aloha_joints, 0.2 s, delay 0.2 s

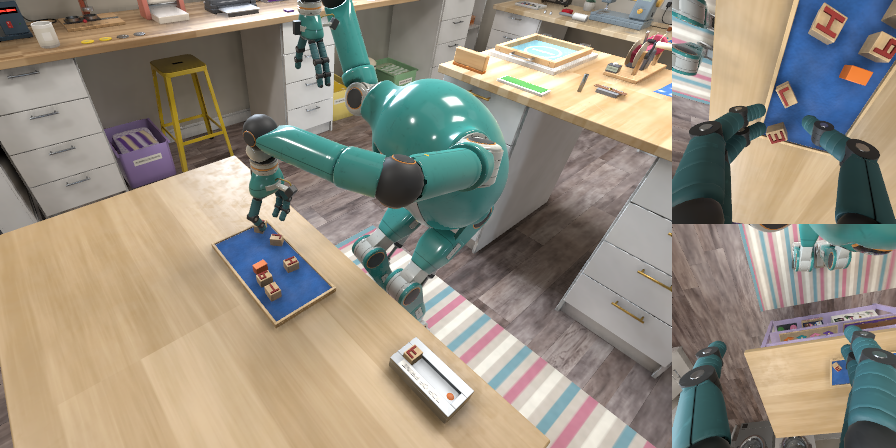R joints 49 144 28 109 -25 103 138, 292 -230 303, 0 0 -100, 0 100 0, 126, tips 0 -75 146, 12 74 147, -12 74 147. L joints 135 46 -83 83 -74 91 88, 555 36 76, 0 0 -100, 93 38 0, 40, tips 0 29 145, 12 -28 147, -12 -28 147. Torso joints 300. Base. Camera 807 711 686, -41 -63 -66, -85 53 3
[2.351, 0.810, -1.449, 1.449, -1.287, 1.591, 1.534, 0.31, 0.000, 0.029, 0.145, 0.012, -0.028, 0.147, -0.012, -0.028, 0.147, 0.862, 2.521, 0.486, 1.908, -0.430, 1.796, 2.406, 1.00, 0.000, -0.075, 0.146, 0.012, 0.074, 0.147, -0.012, 0.074, 0.147, 0.300, 0.000, 0.000, 0.000]

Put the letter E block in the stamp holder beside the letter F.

[2.348, 0.669, -1.459, 1.314, -1.299, 1.571, 1.602, 0.31, 0.000, 0.029, 0.145, 0.012, -0.028, 0.147, -0.012, -0.028, 0.147, 0.862, 2.520, 0.486, 1.908, -0.429, 1.796, 2.406, 1.00, 0.000, -0.075, 0.146, 0.012, 0.074, 0.147, -0.012, 0.074, 0.147, 0.300, 0.000, 0.000, 0.000]
